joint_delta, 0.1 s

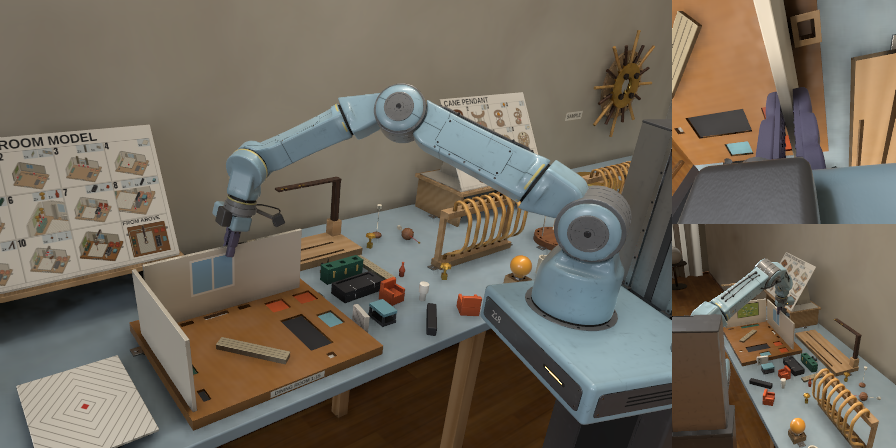R joints 47 66 31 61 -37 57 -56, 664 -355 143, 24 8 -97, 32 -95 0, 7. Torso joints 587. Base. Camera 794 752 702, -29 -87 -40, -96 29 7

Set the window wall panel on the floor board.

R500502499500500500500493 B500500500
